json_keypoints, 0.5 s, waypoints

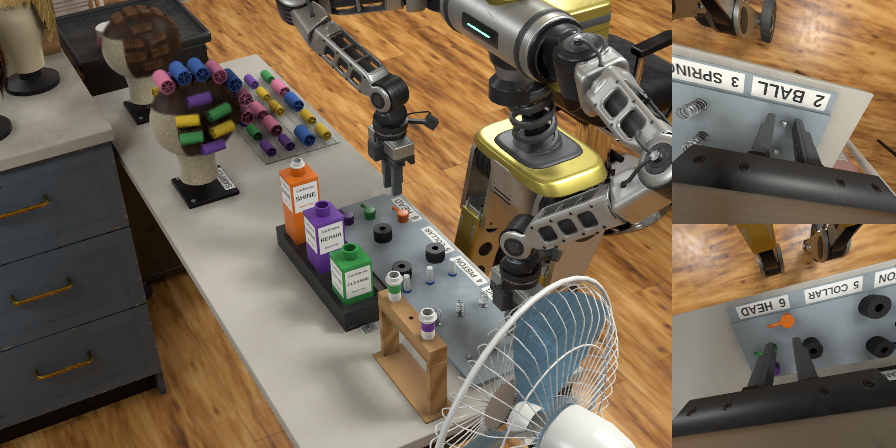R 246 -106 877, 0 0 -100, 0 100 0, 25. L 239 333 804, 0 0 -100, 0 100 0, 25. Base. Camera 1038 1428 1979, -32 -76 -57, -90 44 -7
{"right": {"points": [246.2, -106.1, 996.8, 246.3, -128.7, 876.9, 246.4, -84.0, 876.8]}, "left": {"points": [238.7, 332.5, 923.9, 239.0, 355.3, 804.0, 238.8, 310.4, 803.9]}, "base": [0.0, 0.0, 0.000]}

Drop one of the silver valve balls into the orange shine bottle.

{"left": {"points": [239.0, 332.1, 923.0, 239.2, 346.5, 803.1, 239.1, 318.4, 803.0]}, "base": [-0.2, 0.0, 0.000]}
